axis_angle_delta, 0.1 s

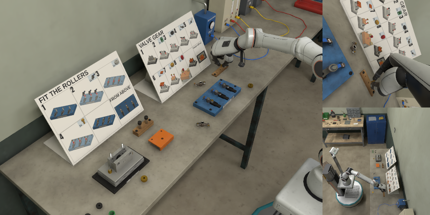R 767 -222 56, 19 -39 -90, 94 35 5, 0, tips 22 52 177, 23 79 179, 9 62 97, -14 58 87, -30 57 78. Base. Camera -44 1082 1099, 51 -54 -67, -72 -69 0

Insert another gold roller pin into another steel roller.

position: -1.6 2.2 1.9; rotation: 0.04 -0.04 1.00 9.0; thumb: 0.1 0.4 -0.1; index: 0.1 -0.4 -0.1; middle: 0.0 0.0 0.0; ring: 0.0 0.0 0.0; little: 0.1 0.0 0.0
